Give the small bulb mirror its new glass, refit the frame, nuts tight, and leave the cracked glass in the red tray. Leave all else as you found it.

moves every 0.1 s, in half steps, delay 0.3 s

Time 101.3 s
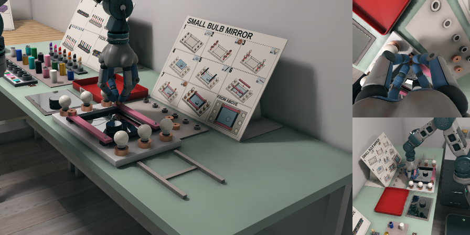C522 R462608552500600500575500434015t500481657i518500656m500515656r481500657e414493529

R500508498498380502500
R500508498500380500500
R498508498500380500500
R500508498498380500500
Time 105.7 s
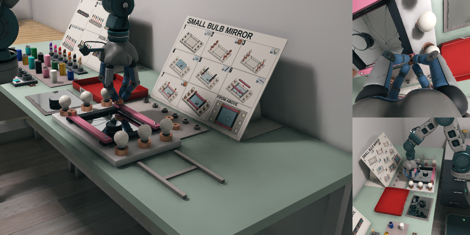C522 R462606552500600500560500580017t500481657i518500656m500517657r481500657e417491524

R500500500500616500500
R500500500500614500500
R500500500500614500500
R500500500500614500500
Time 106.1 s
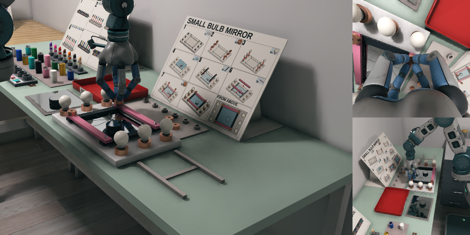C522 R462606552500600500600500507017t500481657i518500656m500517657r481500657e415492526

R500500500500614500500
R500500498500614500500
R500500500500616500500
R500500500500616500500
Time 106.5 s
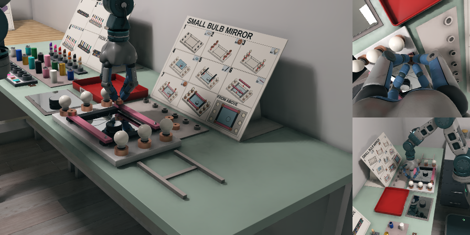C522 R462606552500600500571500429017t500481657i518500656m500517657r481500657e414493528

R500500500500614500500
R500500500500614498500
R500500500498614500500
R500500500500606500500
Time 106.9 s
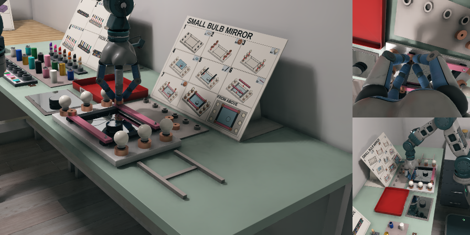C522 R462606552500600500493500400017t500481657i518500656m500517657r481500657e412493529

R502508500500568500500
R498516500500516500500
R500514500500454500500
R500506500500406500500m500499500e502502502
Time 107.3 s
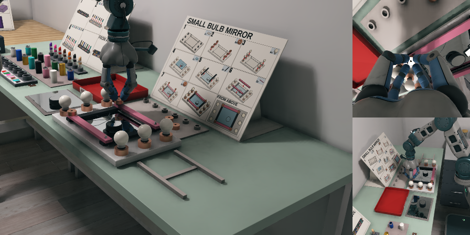C522 R462607552500600500430500429017t500481657i518500656m500517657r481500657e412495530

R500506500500384500500
R500506500500380500500
R500506500500378500500
R500506500500378500500
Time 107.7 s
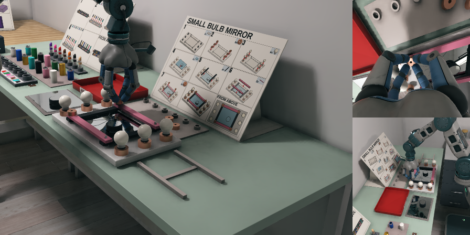C522 R462608552500600500477500403016t500481657i518500656m500517657r481500657e412495530

R500506498500378500500
R500506498500378500500
R500506498500380500500
R500506498500380502500
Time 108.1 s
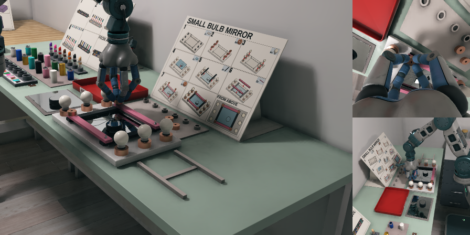C522 R462608552500600500561500420016t500481657i518500656m500517657r481500657e414494529

R500506498498378502500
R500506498498378500500
R500506498500380500500
R500506498500380502500
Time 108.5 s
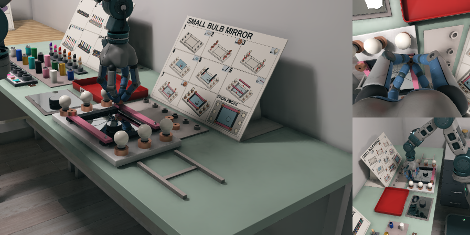C522 R462608552500600500600500497016t500481657i518500656m500516657r481500657e416493527

R500506498500380502500
R500506498498378500500
R500506498498378500500
R500506498500380500500
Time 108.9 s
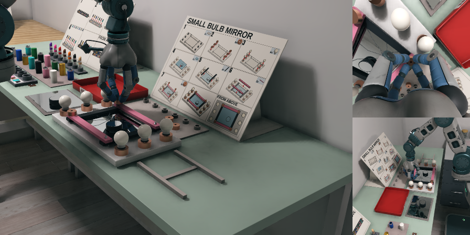C522 R462608552500600501566500575016t500481657i518500656m500516657r481500657e418492525

R500506498500380500500
R500506498500378500500
R502506498498378500500
R502506498498380500500
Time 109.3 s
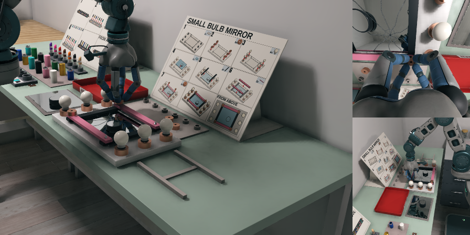C522 R462608552500600501484500599017t500481657i518500656m500517657r481500657e419491523

R502506498500380500500
R502506498500388500500
R502506498500428500500e504502499
R502506498500472500500
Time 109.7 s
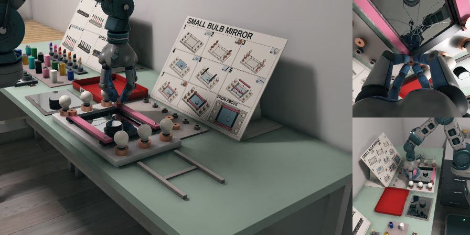C522 R462608552500600500413500550017t500481657i518500656m500517657r481500657e422491520

hold
hold
R500500500m500500501
R500496500m500500501
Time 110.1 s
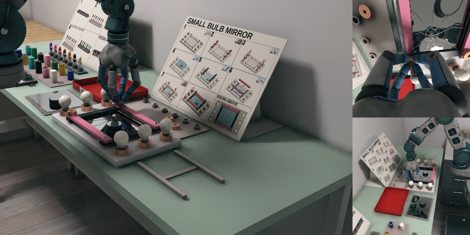C522 R462608552500600501402500521017t500481657i518500656m500517657r481500657e422491520

R500494498t500499500i501500500m500501500r499500500
Rt500496500i504500500m500503499r496500500
R500508500t500494500i506500500m500507499r494500500
R500520502t500494500i506500500m500508500r494500500
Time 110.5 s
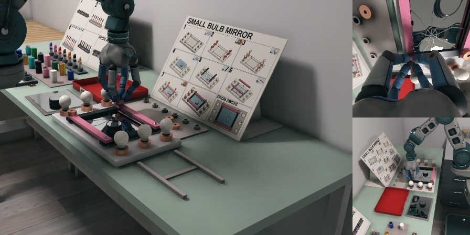C522 R462607552500600500402500521017t500481657i518500656m500517658r481500657e421491519

R500516500i505500501
R500506500r497500501
Rt500499501
Rm500501500
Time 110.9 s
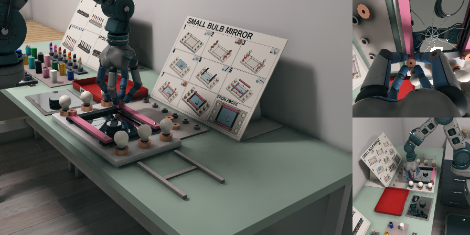C522 R462609552500600500402500520031t500475657i525500657m500525657r475500657e423492520

Rt500504500i496500500m500496500r505500500
Rt500505500
Rt500505500i495500500m500496500r505500500
Rt500505500i495500500m500496500r505500500
Rt500505500i495500500m500496500r505500500
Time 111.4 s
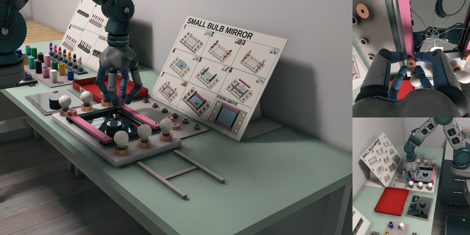C522 R462609552500600500402500520030t500476657i524500657m500524657r476500658e423492520

Rt500501500i499500500m500495500r501500500
Rt500503498i496500498m500496498r505500498
Rt500506496i491500495m500492495r509500495
Rt500509495i487500493m500488493r513500493
R500498500t500508496i488500494
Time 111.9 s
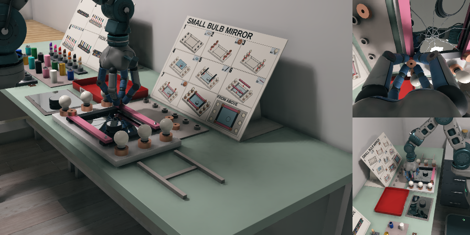C522 R462609552500600500402500520022t500480658i521500658m500521658r479500658e423492520

R500496500m500489495
R500494500t500507497
R502494500
hold
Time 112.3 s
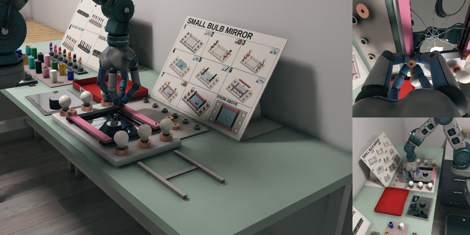C522 R462609552500600500402500520020t500481657i519500657m500520657r480500657e423492520

hold
hold
R500474500
R502450502500508500500
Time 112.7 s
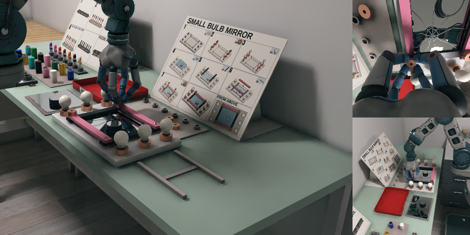C522 R462608552500600500402500520020t500481657i519500657m500520657r480500657e422492520

R509446507500544500500
R518458514498580500500
R529474520498598502500
R536486523500604500500
